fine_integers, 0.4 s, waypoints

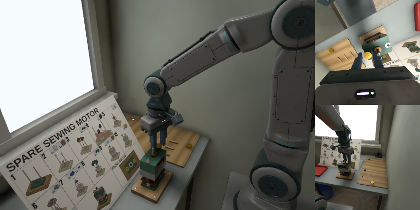R 412 -6 158, -1 -1 -100, 37 93 -1, 31. Base. Camera 173 511 626, 37 -79 -48, -90 -43 1
41203,-593,15846,-5837,-30823,106,3115,0,0,0

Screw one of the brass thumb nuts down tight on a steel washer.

41203,-585,15848,-5812,-30827,111,15,-1,2,0
